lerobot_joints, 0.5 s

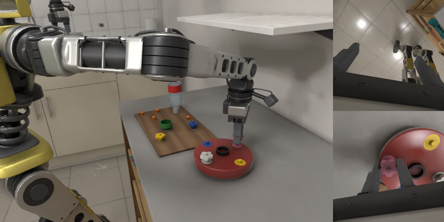R joints 93 75 -110 78 -86 73 -108, 421 -517 65, 0 0 -100, -94 -34 0, 31. L joints -10 121 19 99 122 -92 18, 374 402 323, 0 0 -100, 0 -100 0, 110. Torso joints 424. Base. Camera -189 -830 450, 65 65 -40, 68 -73 -7
{"right_j1.pos": 92.8, "right_j2.pos": 75.4, "right_j3.pos": -110.1, "right_j4.pos": 78.0, "right_j5.pos": -85.5, "right_j6.pos": 73.0, "right_j7.pos": -108.4, "right_grip.pos": 29, "left_j1.pos": -9.6, "left_j2.pos": 121.2, "left_j3.pos": 18.9, "left_j4.pos": 99.3, "left_j5.pos": 121.6, "left_j6.pos": -91.8, "left_j7.pos": 17.7, "left_grip.pos": 100, "t1.pos": 424.2, "forward.pos": 0.0, "left.pos": 0.0, "turn_left.pos": 0.0}

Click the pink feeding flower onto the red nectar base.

{"right_j1.pos": 89.6, "right_j2.pos": 73.8, "right_j3.pos": -110.6, "right_j4.pos": 75.8, "right_j5.pos": -84.6, "right_j6.pos": 69.5, "right_j7.pos": -109.2, "right_grip.pos": 0, "left_j1.pos": -10.2, "left_j2.pos": 121.7, "left_j3.pos": 19.2, "left_j4.pos": 99.1, "left_j5.pos": 121.8, "left_j6.pos": -91.6, "left_j7.pos": 17.8, "left_grip.pos": 100, "t1.pos": 423.9, "forward.pos": 0.1, "left.pos": 0.0, "turn_left.pos": 0.0}
